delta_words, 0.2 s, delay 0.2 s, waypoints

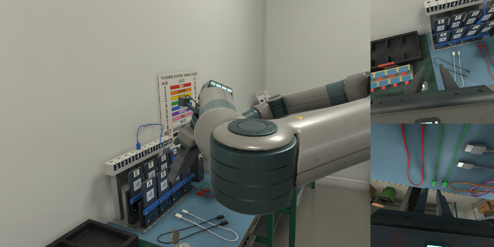R 254 514 1083, 55 78 -28, 45 0 89, 26. L -36 305 732, -41 87 28, 57 0 82, 46. Base. Camera 566, -1 21 98, 100 5 0

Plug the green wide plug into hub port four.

R down 15 tipleft 1 L left 1 down 1 B500500500
